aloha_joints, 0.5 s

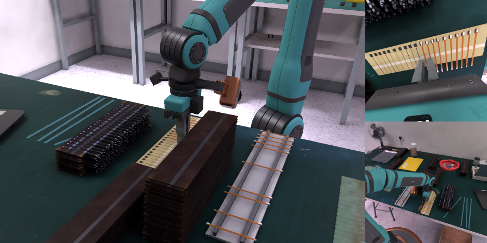R joints 26 -12 133 0 59 -113, 436 -186 15, 0 0 -100, -100 6 0, 10. Camera 1165 100 470, -82 -33 -47, -37 93 1
[0.460, -0.205, 2.313, 0.003, 1.034, -1.975, 0.09]

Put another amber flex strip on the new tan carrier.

[0.452, -0.220, 2.260, 0.003, 1.101, -1.966, 0.09]
